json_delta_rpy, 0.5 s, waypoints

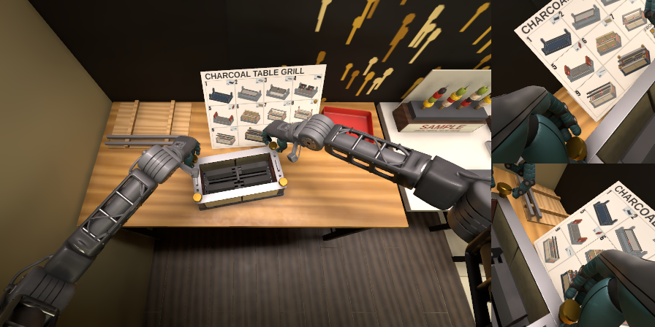R 598 -92 130, 2 1 -100, 71 71 2, 32, tips 15 23 124, 23 70 125, 6 71 126, -10 40 66. L 543 180 130, 3 -2 -100, -99 13 -3, 32, tips 15 -23 125, 24 -70 126, 7 -70 125, -10 -41 66. Base. Head 1 66. Camera 219 1 824, 40 0 -91, 1 -100 0

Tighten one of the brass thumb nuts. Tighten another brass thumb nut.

{"right": {"position": {"x": 1.3, "y": 0.6, "z": 0.7}, "rotation": {"roll": 0.0, "pitch": 0.2, "yaw": 33.2}, "grip": 0.34, "thumb": {"thumb_x": 0.1, "thumb_y": -0.1, "thumb_z": 0.0}, "index": {"index_x": 0.0, "index_y": -0.4, "index_z": 0.0}, "middle": {"middle_x": 0.0, "middle_y": 0.1, "middle_z": 0.0}, "ring": {"ring_x": 0.0, "ring_y": 0.0, "ring_z": -0.6}}, "left": {"position": {"x": 0.1, "y": -0.6, "z": -0.6}, "rotation": {"roll": 0.7, "pitch": -0.1, "yaw": 31.6}, "thumb": {"thumb_x": -0.1, "thumb_y": -0.1, "thumb_z": 0.0}, "index": {"index_x": 0.0, "index_y": 0.5, "index_z": 0.0}, "middle": {"middle_x": 0.0, "middle_y": -0.1, "middle_z": 0.0}, "ring": {"ring_x": 0.0, "ring_y": 0.0, "ring_z": 0.1}}, "base": {"forward": 0.1, "left": 0.0, "turn_left": 0.0}, "head": {"pan": 0.1, "tilt": 0.0}}
